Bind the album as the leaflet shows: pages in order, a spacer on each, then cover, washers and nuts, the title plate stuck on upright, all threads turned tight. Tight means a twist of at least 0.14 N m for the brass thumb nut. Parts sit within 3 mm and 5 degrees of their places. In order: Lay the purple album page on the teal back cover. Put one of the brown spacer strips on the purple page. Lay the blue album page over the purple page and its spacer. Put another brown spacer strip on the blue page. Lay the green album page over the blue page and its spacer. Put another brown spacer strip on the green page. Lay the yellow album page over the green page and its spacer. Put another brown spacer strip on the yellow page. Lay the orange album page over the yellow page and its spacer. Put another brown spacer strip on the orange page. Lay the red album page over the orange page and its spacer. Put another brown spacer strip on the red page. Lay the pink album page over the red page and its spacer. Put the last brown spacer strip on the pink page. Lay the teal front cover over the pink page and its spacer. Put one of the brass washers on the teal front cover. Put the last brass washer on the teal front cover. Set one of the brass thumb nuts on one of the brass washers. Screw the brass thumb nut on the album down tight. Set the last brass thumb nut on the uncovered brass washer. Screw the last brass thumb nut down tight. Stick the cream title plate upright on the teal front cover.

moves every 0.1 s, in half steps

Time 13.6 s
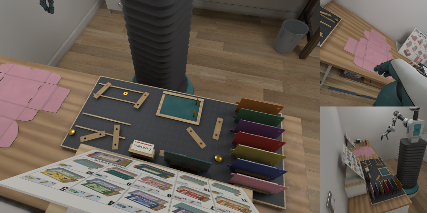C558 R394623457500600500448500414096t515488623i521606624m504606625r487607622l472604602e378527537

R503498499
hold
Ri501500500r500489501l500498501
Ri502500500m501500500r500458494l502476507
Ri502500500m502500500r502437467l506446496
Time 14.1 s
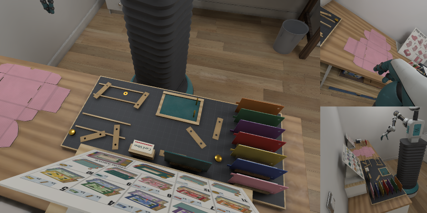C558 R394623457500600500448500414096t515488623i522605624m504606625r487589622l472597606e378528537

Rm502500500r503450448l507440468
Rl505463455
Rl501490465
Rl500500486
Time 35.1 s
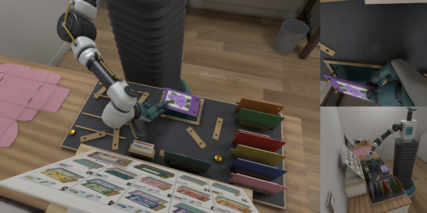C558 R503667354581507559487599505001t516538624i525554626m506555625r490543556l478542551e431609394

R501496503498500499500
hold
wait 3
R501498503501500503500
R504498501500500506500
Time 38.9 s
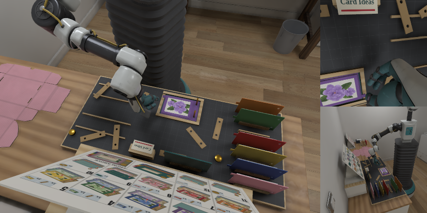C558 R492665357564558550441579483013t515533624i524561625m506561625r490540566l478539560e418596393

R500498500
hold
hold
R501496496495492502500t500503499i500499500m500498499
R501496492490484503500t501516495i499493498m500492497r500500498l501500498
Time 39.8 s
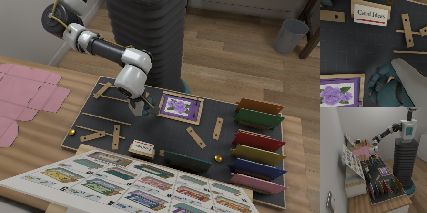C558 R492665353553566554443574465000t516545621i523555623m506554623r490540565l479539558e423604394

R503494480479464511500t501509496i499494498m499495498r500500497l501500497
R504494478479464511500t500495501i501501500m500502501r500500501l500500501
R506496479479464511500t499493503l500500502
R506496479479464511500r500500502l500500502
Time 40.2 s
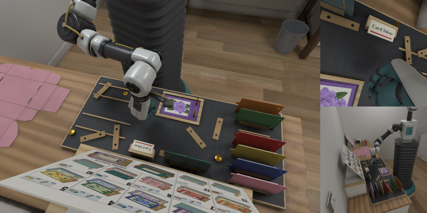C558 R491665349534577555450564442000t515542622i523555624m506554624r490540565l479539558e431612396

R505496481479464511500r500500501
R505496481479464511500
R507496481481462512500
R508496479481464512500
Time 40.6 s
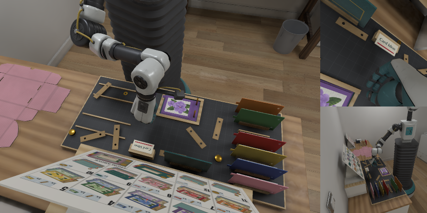C558 R491665344512586549464550421004t515538624i524556625m506556625r490540566l479539559e438618399

R508498479481464512500
R508498479479464511500
R509498482481464512500
R507498481480464514500
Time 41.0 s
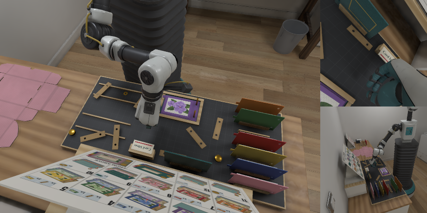C558 R492665339494592538481537409004t515538624i524556625m506556625r490540566l479539559e444623402

R508498479480464514500
R510498480480462514500
R510498480480462514500
R510498480480464514500
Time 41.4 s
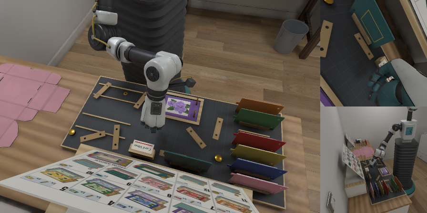C558 R493665334478595523502524403004t515538624i524556625m506556625r490540566l479539559e449627405

R510500480480464514500
R510500480479464516500
R511500483479464516500
R511500481479466516500
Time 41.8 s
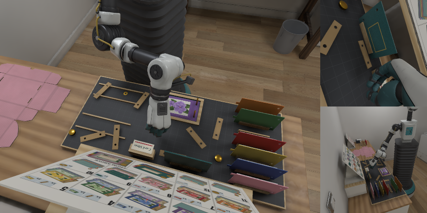C558 R494666329465594503524512404004t515538624i524556625m506556625r490540566l479539559e451629409

R511500481482466515500
R510502480482466515500
R510502480482464515500
R510502480479464516500
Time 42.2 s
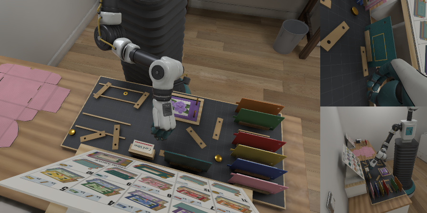C558 R496666324457589483545505411004t515538624i524556625m506556625r490540566l479539559e451631412

R510502478479464516500
R511504476481466516500
R510506474481464516500
R508508473481464516500
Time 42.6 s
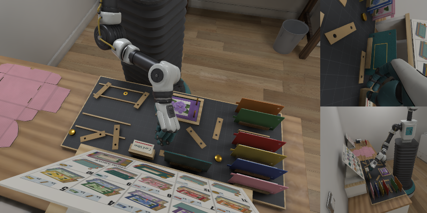C558 R498667318454580461565500424004t515538624i524556625m506556625r490540566l479539559e451632414

R507508475481464516500
R507506477482466515500
R505506481485472511500
R504504484488478510500
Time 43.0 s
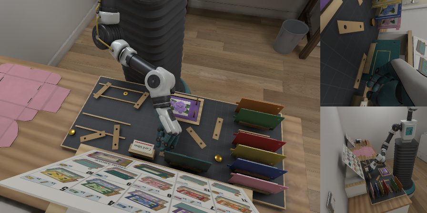C558 R499669312457570443580500440004t515538624i524556625m506556625r490540566l479539559e449632414

R503500493493488506500
hold
hold
hold
R500510500
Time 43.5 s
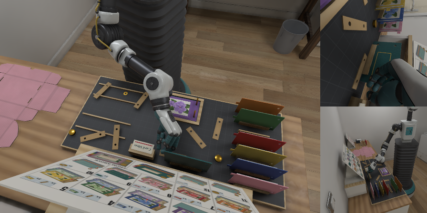C558 R499669311459567439583501445004t515538624i524556625m506556625r490540566l479539559e448632414

R500524500
R500530500500498500500
R500524500
R500518500
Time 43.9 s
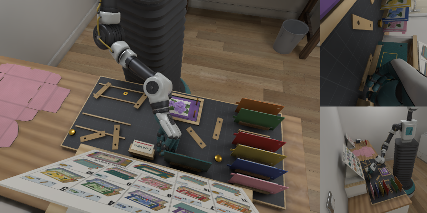C558 R499674310459567438584501445004t515538624i524556625m506556625r490540566l479539559e450633415

R501512503
R504504506
R505502508i500500501
R511500517
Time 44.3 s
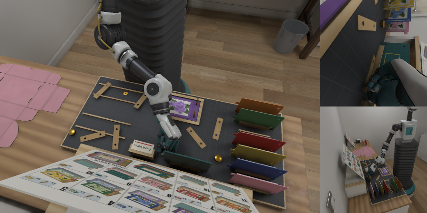C558 R499676311459567438584500445003t515538624i524555625m506556625r490540566l479539559e451633415

R515500523
R518500526
R518500526i501503501
R519502529
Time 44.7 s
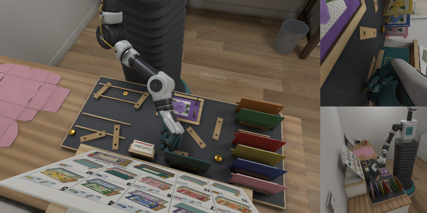C558 R502676315459567438584500445003t515538624i523554625m506556625r490540566l479539559e452634418

R519502529
R519502529i501503501
R519502529i501504501
R517502528
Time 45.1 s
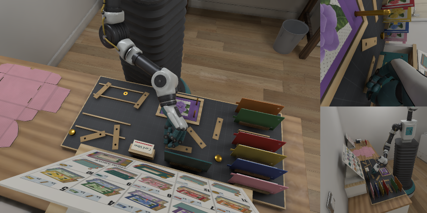C558 R505676319459567438584500445003t515538624i523555625m506556625r490540566l479539559e454636421

R519502529
R519502529
R519502529
R518500526i501503500
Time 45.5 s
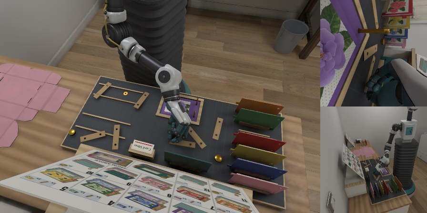C558 R509676323459567438584500445004t515538624i523556626m506556625r490540566l479539559e456638425

R515498523
R511490517
R507478511i501502501
R502464505i501500500
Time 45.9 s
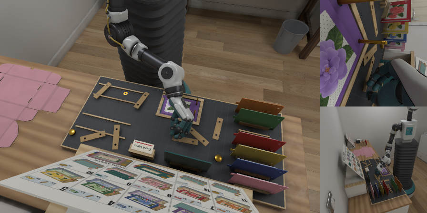C558 R512675327459567438584500445005t515538624i524559626m506556625r490540566l479539559e457638427

R501456503i500498500
R499468502
R499484502i499498500
hold
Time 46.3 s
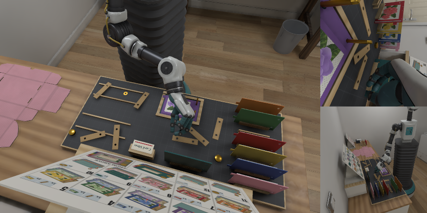C558 R512669327459567438584500445004t515538624i524557626m506556625r490540566l479539559e456638426

hold
R503496499501508496500t500494500i500506500m500506500
R504496500504516491500t500492500i500508500m500508500
R507496498506524485500
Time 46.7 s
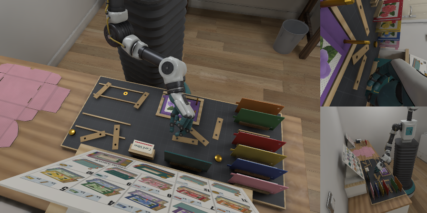C558 R512669327458569441581499441013t515533624i524561626m506561625r490540566l479539559e458638426

R508496496507528481500i500503500
R508494495508532478500
R508494496507534475500
R508494496507534477500
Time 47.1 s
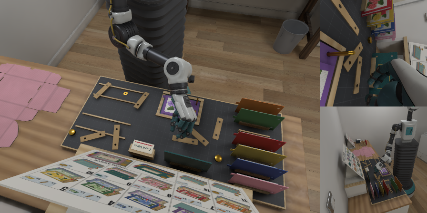C558 R513669326458578453567491426019t515530624i524564626m506564625r490540566l479539559e462638424

R507496498507534477500
R508496496508534478500
R505496498508534478500
R506496496508532478500
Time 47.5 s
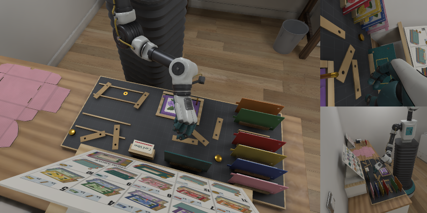C558 R514669326461585465549487414019t515530624i524564626m506564625r490540566l479539559e468637422

R505496498507534477500
R505496498507534477500
R505496498506534479500
R505496498508534479500
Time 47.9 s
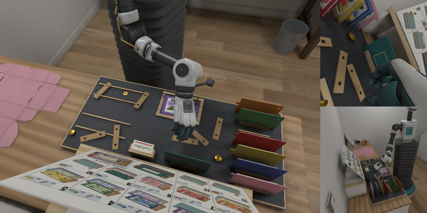C558 R515670325469593479523486404019t515530624i524564626m506564625r490540566l479539559e471635419

R507496498508534478500
R507496498507534477500
R505496498507534477500
R505498498506534479500
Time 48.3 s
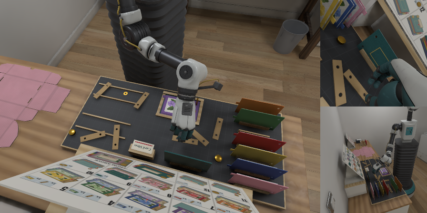C558 R517670325481598489498489401019t515530624i524564626m506564625r490540566l479539559e475634416

R505496498506534479500
R504496500506534479500
R503496499508532479500
R503496499507526481500
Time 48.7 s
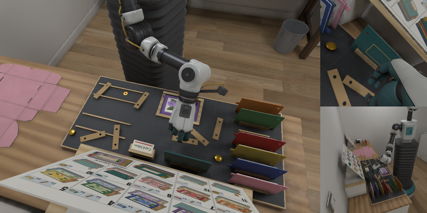C558 R518670325493600497475495403019t515530624i524564626m506564625r490540566l479539559e478632413

R502498501505520487500
R501498503501512492500
R501496503
hold
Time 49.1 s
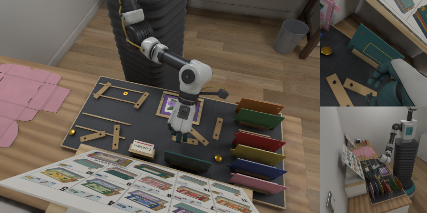C558 R519670324500600499465499406019t515530624i524564626m506564625r490540566l479539559e478631412

hold
hold
hold
R500496504
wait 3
R499506497
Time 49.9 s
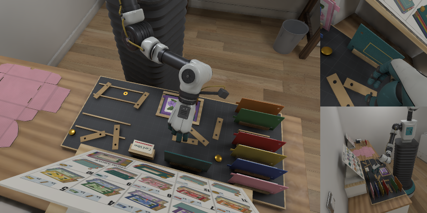C558 R519670325500600499466499406019t515530624i524564626m506564625r490540566l479539559e478631412

R498516495502498501500
R496526492
R496526492500496500500
R498522495
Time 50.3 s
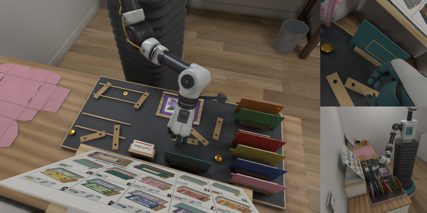C558 R519675323499600500467499406019t515530624i524564626m506564625r490540566l479539559e478631412

R500514500
R501506503
hold
hold
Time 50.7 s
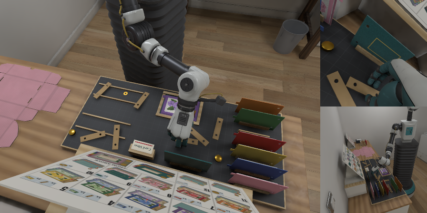C558 R519677322500600499468499405019t514530624i524564626m506564625r490540566l479539559e479631412

Rt501505500i500494500m500496500
hold
Rt501506500i500494500m500495500
Rt500501500i500496500m500495500
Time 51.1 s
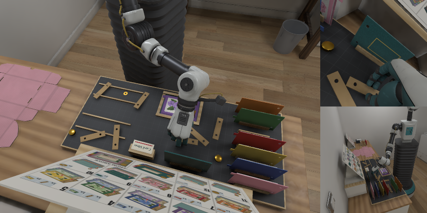C558 R519677322500600499468499405012t515533625i524559626m506561625r490540566l479539559e479631412

Ri500499500m500495500
Rm500494499
Rm500493499
hold
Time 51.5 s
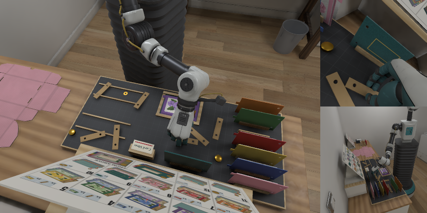C558 R519677322500600499468499405011t515532625i524558626m506558626r490540566l479539559e479631412

Rt501506499i499496499m500498499r500500499
Rt501509498i499494499m499497498r500500497l500500498
Rl501500497
Ri500498499r500500497
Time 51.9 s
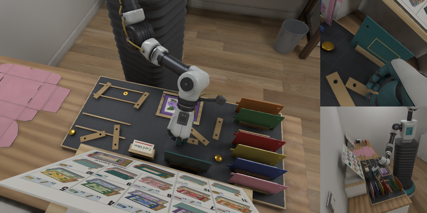C558 R519677322500600499468499405006t515534625i523554625m506557626r490540564l479539558e479631412

Rr500500497l501501497
Rr500500497
hold
Rr500501497l500500498
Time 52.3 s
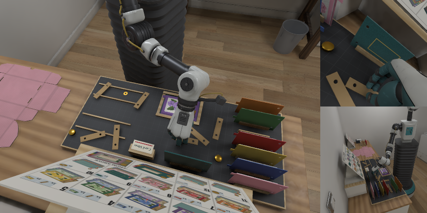C558 R519677322500600499468499405006t514534625i524554625m506557626r490540560l479540555e479631412

R499496504
R499490504
R498480506502498501500r499501499l500501499
R499468508503494499500
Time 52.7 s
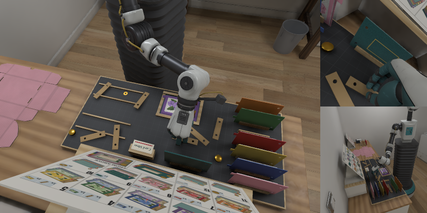C558 R519675323500600500468500405005t515535624i523553624m506558626r490541558l479541553e478631412

R499460515504486500500
R500456523507476498500r500501499
R501454532509468499500
R503456537511462500500
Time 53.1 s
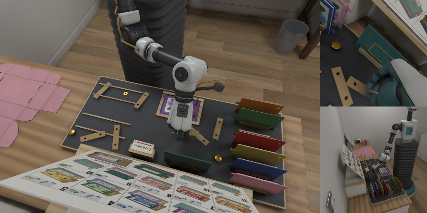C558 R519667328500600505485505401005t515535624i523553624m506558626r490542557l479541552e473632412

R505460538509460499500
R506464536509460499500
R508468535507460498500
R510470531507460498500
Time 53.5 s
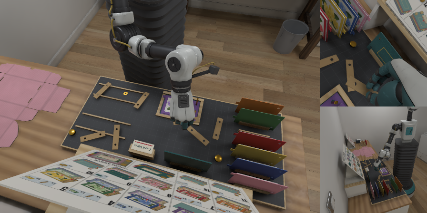C558 R520661334499600510512510401005t515535624i523553624m506558626r490542557l479541552e466632412

R512476530504460500500
R513478528503460499500
R517482528501460498500
R517486528501460498500
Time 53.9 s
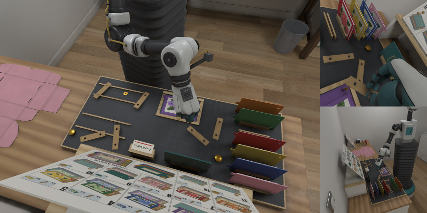C558 R523658340496599510538511408005t515535624i523553624m506558626r490542557l479541552e461632411

R517490528500462496500
R515492527498460495500
R516494525498460495500
R517494523496460494500
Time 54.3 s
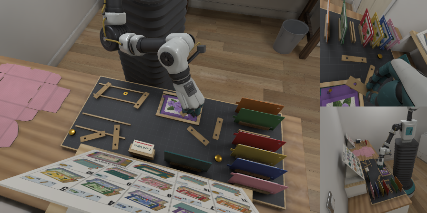C558 R526657344497600508561508421005t515535624i523553624m506558626r490542557l479541552e457631411

R519496524496462494500
R516500525496462494500
R519500524496460494500
R517502523494460493500
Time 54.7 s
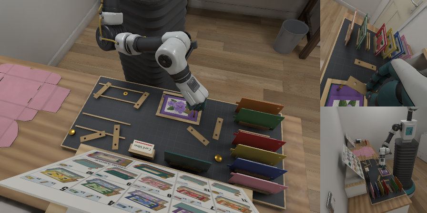C558 R529657348499600504580504440005t515535624i523553624m506558626r490542557l479541552e453631411

R517504523494462493500
R516508521494466493500
R515508516496472494500
R510510512497480497500
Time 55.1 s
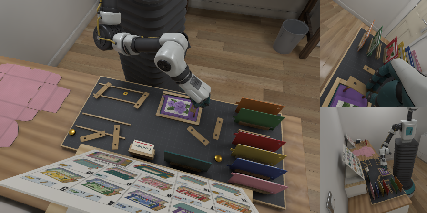C558 R532659351502600500591498459005t515535624i523553624m506558626r490542557l479541552e451631411

R505508508496488499500
hold
hold
R501496503
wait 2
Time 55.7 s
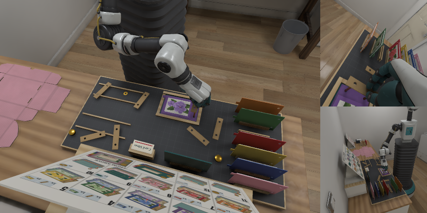C558 R533660352502600499592498462005t515535624i523553624m506558626r490542557l479541552e451631411

R502500501501496498500
R502504501501492498500
R500508500501488498500
R501510503501488496500
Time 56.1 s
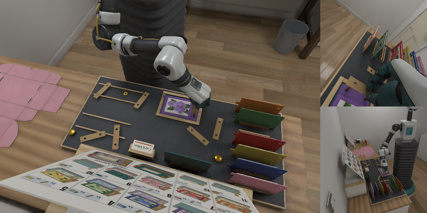C558 R533662352503600500594497467005t515535624i523553624m506558626r490542557l479541552e450630411

R501508503501490498500
R501508503
R501506503500498500500
R501506503
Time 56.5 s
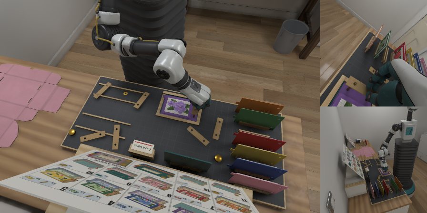C558 R533664352504600500595496470005t515535624i523553624m506558626r490542557l479541552e450630410

R499504502
R500504500
hold
hold
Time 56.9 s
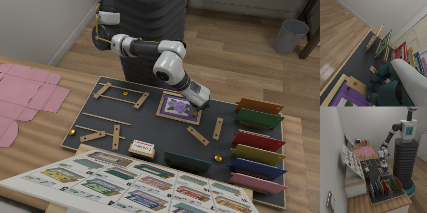C558 R533665352504600500595496470005t515535624i523553624m506558626r490542557l479541552e450630411

hold
R501498503
hold
R501502503
R501506503
R501510503
